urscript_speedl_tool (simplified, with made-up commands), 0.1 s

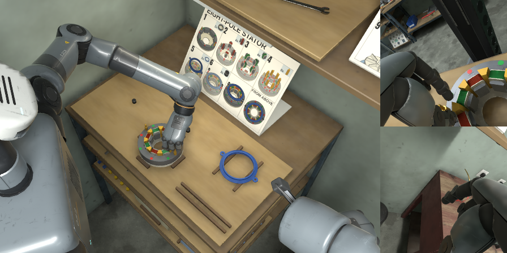R 252 705 240, 0 100 0, 95 0 31, 71, tips 17 -13 122, 29 105 124, 6 44 75, -13 40 67. L -66 1107 703, -3 100 1, 36 0 93, 7, tips 16 -29 124, 25 -60 125, 6 -45 64, -14 -43 57. Base. Camera 1200, 0 82 57, 100 1 0

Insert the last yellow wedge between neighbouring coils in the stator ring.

right: speedl(in_tool([0.000, 0.000, 0.000, 0.00, 0.00, 0.00]), a=5)
right: rq_move(67)
right: set_thumb([0.000, 0.000, 0.000])
right: set_index([0.000, 0.000, 0.000])
right: set_middle([0.000, 0.000, 0.000])
right: set_ring([0.000, 0.000, 0.000])
left: speedl(in_tool([-0.068, 0.041, -0.106, 0.01, -0.15, 0.00]), a=5)
left: rq_move(202)
left: set_thumb([0.000, 0.056, 0.000])
left: set_index([0.005, -0.069, 0.000])
left: set_middle([0.000, 0.005, 0.035])
left: set_ring([0.000, 0.005, 0.025])
set_base([0.000, 0.000, 0.00])
